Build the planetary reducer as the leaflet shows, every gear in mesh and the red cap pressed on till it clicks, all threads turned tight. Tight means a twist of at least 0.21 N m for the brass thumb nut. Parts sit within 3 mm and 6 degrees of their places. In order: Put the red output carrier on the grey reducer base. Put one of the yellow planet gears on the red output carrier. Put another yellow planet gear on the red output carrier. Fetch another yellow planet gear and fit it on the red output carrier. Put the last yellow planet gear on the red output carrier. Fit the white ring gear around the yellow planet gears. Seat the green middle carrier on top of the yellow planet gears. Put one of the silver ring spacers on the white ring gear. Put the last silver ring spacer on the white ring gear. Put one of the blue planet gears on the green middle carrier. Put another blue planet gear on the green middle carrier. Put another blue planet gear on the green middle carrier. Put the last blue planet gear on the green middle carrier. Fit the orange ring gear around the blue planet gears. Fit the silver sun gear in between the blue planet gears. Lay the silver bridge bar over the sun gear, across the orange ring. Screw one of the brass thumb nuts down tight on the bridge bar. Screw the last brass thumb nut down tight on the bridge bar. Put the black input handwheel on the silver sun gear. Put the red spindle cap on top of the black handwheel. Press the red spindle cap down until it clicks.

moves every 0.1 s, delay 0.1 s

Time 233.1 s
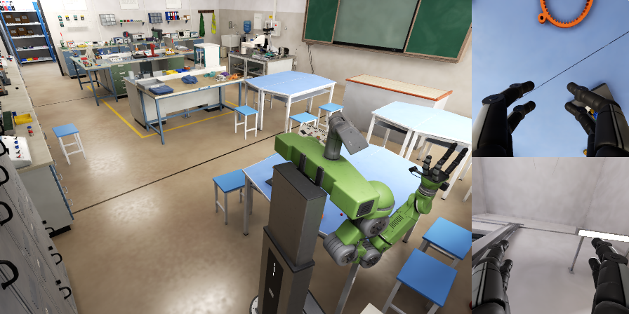C531 R687618446495401489411509454126t518426647i518574647m482574647r482426647e641737436 L637773621499600501400499495051t518534646i518467647m482467647r482533647e605736556

L542510463499517499500
L541509464500517500500
L541510464500517500500
L541510464499516499500
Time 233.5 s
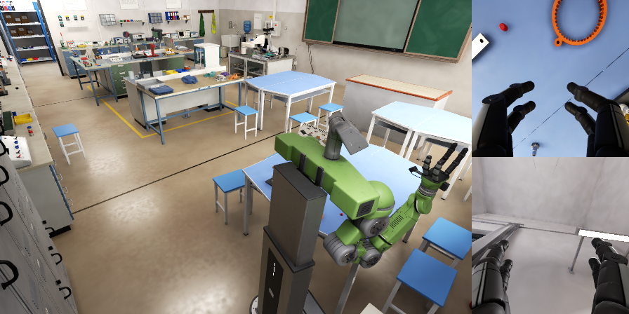C531 R688618445495401489411509454126t518426647i518574647m482574647r482426647e641737436 L655777606499600501402499520051t518534646i518467647m482467647r482533647e609739549

L541509464499516499500
L540509464500516499500
L541509464500516499500
L541509464499515499500
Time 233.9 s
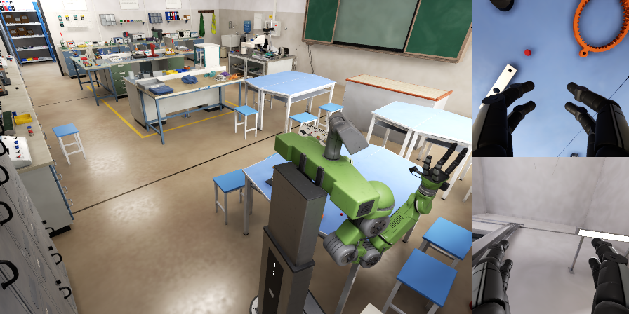C531 R688618445495401489411509454126t518426647i518574647m482574647r482426647e641737436 L673782590499600501410499543051t518534646i518467647m482467647r482533647e615742545

L541509464499515499500
L541510464500514499500
L541510464500513499500
L541509465500513499500
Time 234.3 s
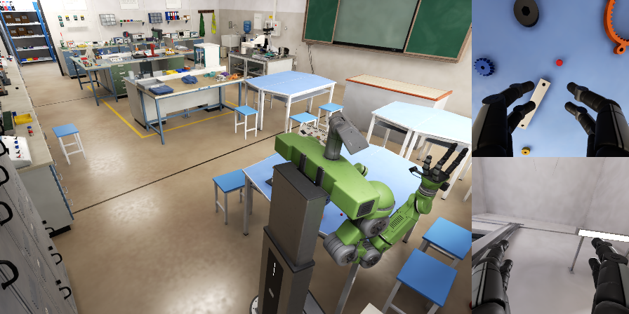C531 R688618445496401489411509454126t518426647i518574647m482574647r482426647e641737436 L691786575499600500421499561051t518534646i518467647m482467647r482533647e624743541

L541508464500512499500
L541509464500511499500
L541509464500510499500
L539509466499509498500
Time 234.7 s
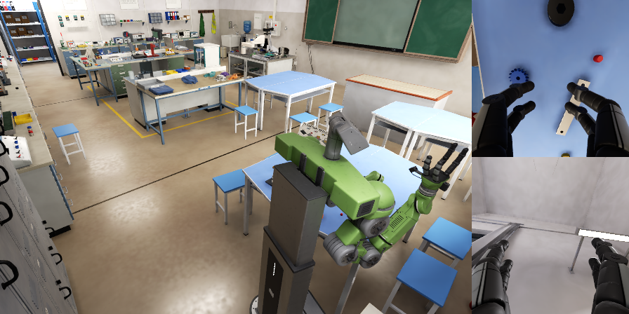C531 R688618445496401489411509454126t518426647i518574647m482574647r482426647e641737436 L708791560498600500433499574051t518534646i518467647m482467647r482533647e635741538

L532506473499507498500
L522504482500504499500
L510501491
L502500497
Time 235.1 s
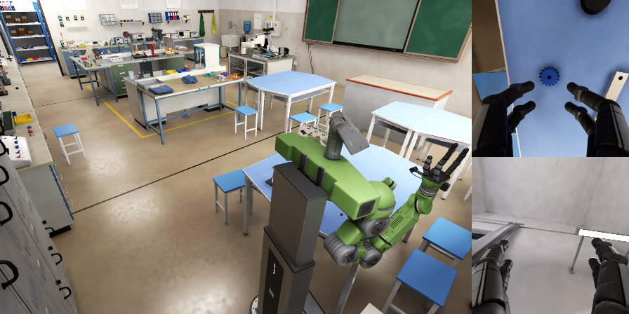C531 R688618445496401489411509454126t518426647i518574647m482574647r482426647e641737436 L721794550499600500439499580051t518534646i518467647m482467647r482533647e645737534

hold
hold
Le498484500
hold
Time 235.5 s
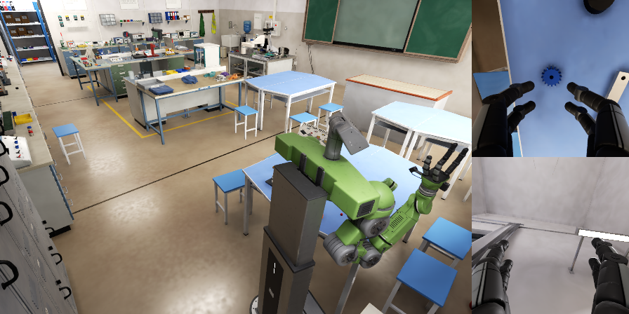C531 R688618445495401489411509454126t518426647i518574647m482574647r482426647e641737436 L721794550499600500439500579051t518534646i518467647m482467647r482533647e646737534

L499500502
hold
L498499502
hold
L499499500
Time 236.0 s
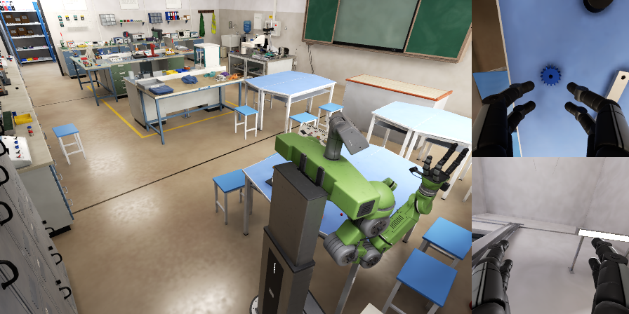C531 R688618445495401489411509454126t518426647i518574647m482574647r482426647e641737436 L721794550499600500439500579051t518534646i518467647m482467647r482533647e646737534

Le499483500
hold
hold
L498514498500507499500t500501500i500499500m500498500r500501500
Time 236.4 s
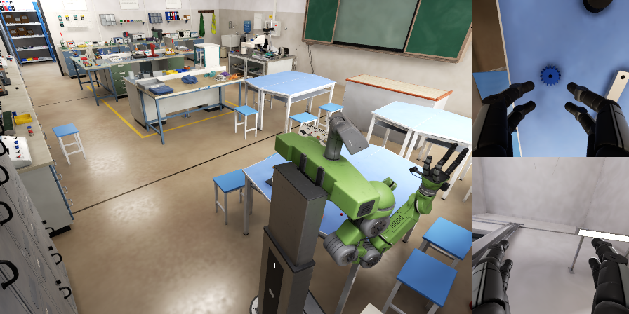C531 R688618445495401489411509454126t518426647i518574647m482574647r482426647e641737436 L721794550499600500439500579051t518534646i518467647m482467647r482533647e646737534

L498526496500512499500
L497524496500509500500
L499513499r500501500
L499508500
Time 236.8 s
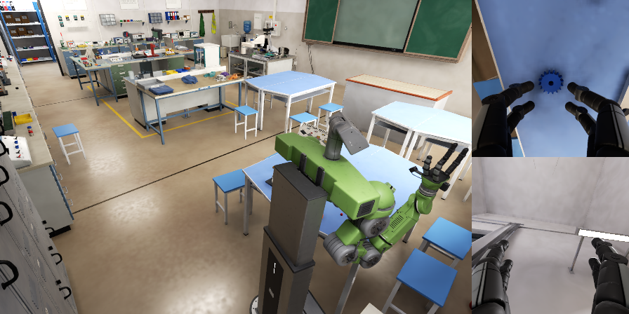C531 R688618445495401489411509454126t518426647i518574647m482574647r482426647e641737436 L721802549500600500449500586052t518534646i518466647m482466647r482534646e645738534

L499507500
L499505500
L498504500
hold
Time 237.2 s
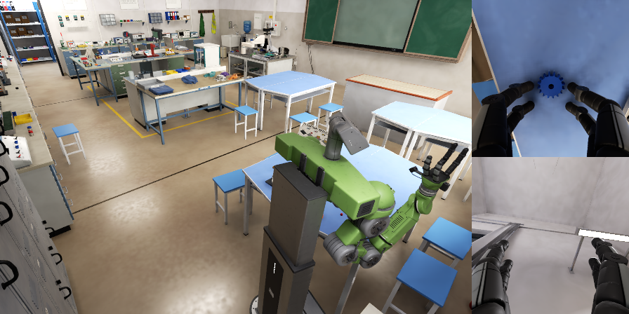C531 R688618445495401489411509454126t518426647i518574647m482574647r482426647e641737436 L721805549500600500449500586052t518534646i518466647m482466647r482534646e645739534

hold
L499501500
L499501500500501500500i500499500
hold
L498501500500500500500
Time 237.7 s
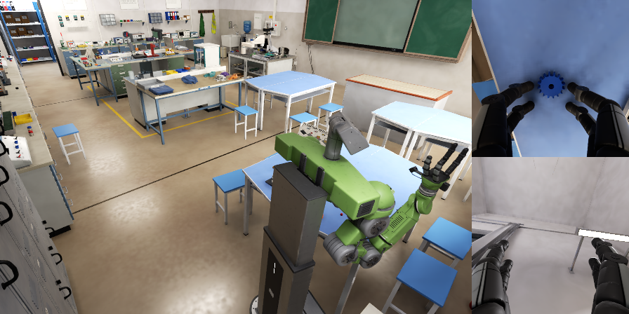C531 R688618445495401489411509454126t518426647i518574647m482574647r482426647e641737436 L721805549500600500449500586052t518534646i518466647m482466647r482534646e645739534

hold
Lt500497500i500502500m500503500r500498500
Lt500492500i500508500m500508500r500492500
Lt500488500i500512500m500512500r500488500
Lt500490500i500511500m500511500r500488500
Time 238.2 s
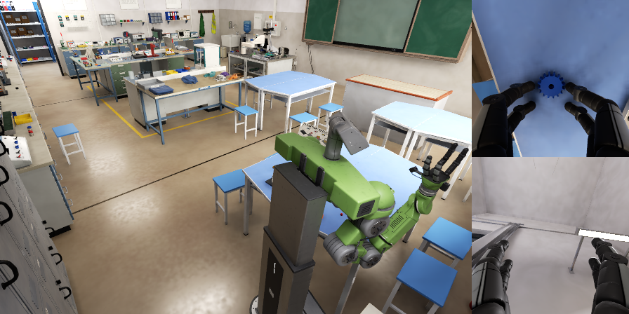C531 R688618445495401489411509454126t518426647i518574647m482574647r482426647e641737436 L721805549500600500449500586044t518529647i518469647m482469647r482531646e645739534

Lt500498499i500504499m500504499r500497499
Lt500495498i500509497m500505498r500496498
Li500510497m500505498r500496498
Lt500491498i500512497m500507498r500494498
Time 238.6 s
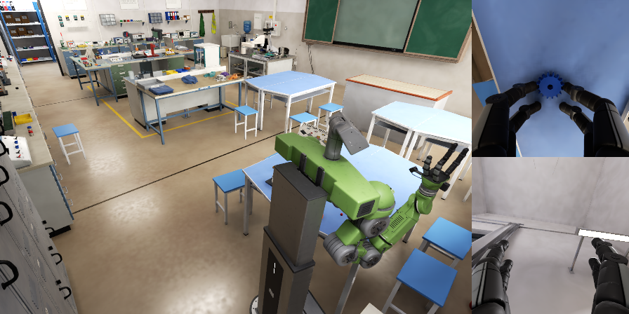C531 R688618445495401489411509454126t518426647i518574647m482574647r482426647e641737436 L721805549500600500449500586038t518527646i518472646m482478645r482522645e645739534

Lr500495499
Lr500497500
Lt500492498m500501500
L499500500
L499495500
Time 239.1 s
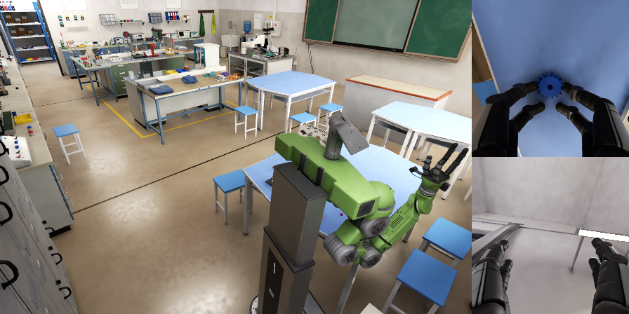C531 R688618445495401489411509454126t518426647i518574647m482574647r482426647e641737436 L721805549500600500449500586038t518526646i518472646m482484644r482517644e645739534

L499488500
L497480502t500493498i500510498m500498500r500502500
L492476506t500496499i500507499m500495501r500505501
L481478517i500506499
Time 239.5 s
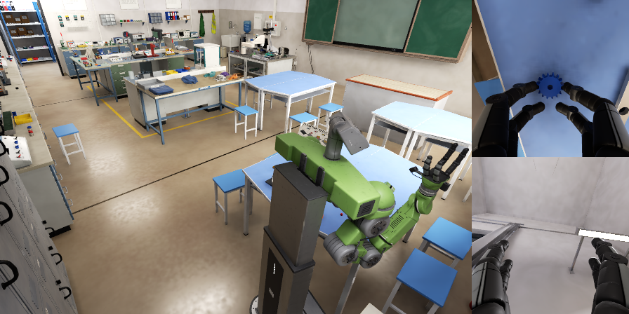C531 R688618445495401489411509454126t518426647i518574647m482574647r482426647e641737436 L720799550500600500449500586038t518526646i518472646m482483644r482518644e644739534

L471483529500499500500t500495499i500508499m500497501r500503501
L463488536t500494499i500509498m500501500r500499500
L461491538500499501500i500510498
L460492538500499501500t500493498i500511497m500503499r500497499
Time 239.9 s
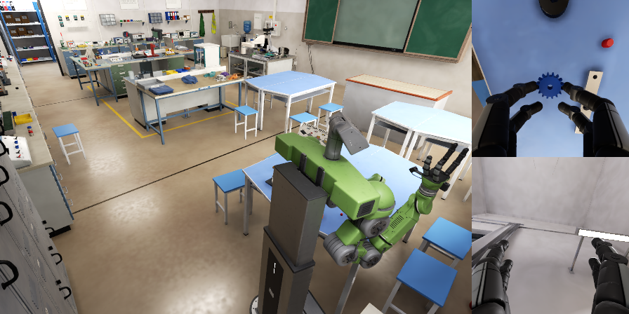C531 R688618445495401489412509454126t518426647i518574647m482574647r482426647e641737436 L708793562501600500448501586038t518526647i518472647m482480645r482521645e636742537

L460492538500498501500t500492498i500512497m500503499r500496499
L460492538r500497499
L461492538500499501500
L461493538500499501500
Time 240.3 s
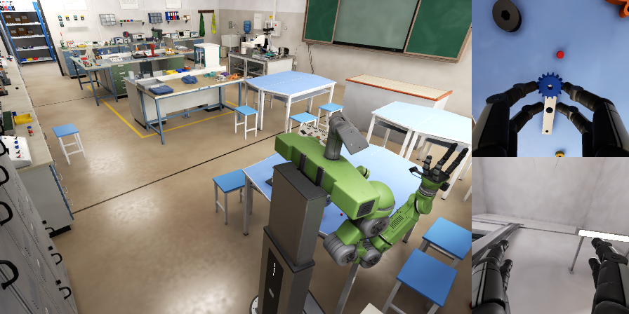C531 R688618445495401489411509454126t518426647i518574647m482574647r482426647e641737436 L692789577501600500446501584038t518526647i518472646m482483644r482517644e626744541

L460493538500498501500
L460492538
L461492538501499501500
L461492538500498501500
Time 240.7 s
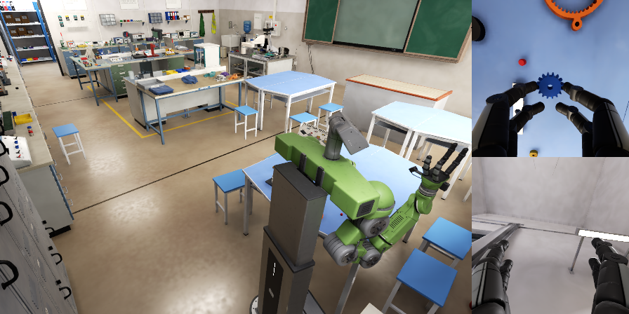C531 R688618445495401489411509454126t518426647i518574647m482574647r482426647e641737436 L675786594501600499445501583038t518526647i518472646m482483644r482517644e618744546

L460492537500498501500
L460492537
L461492537501499501500
L461492537501498501500
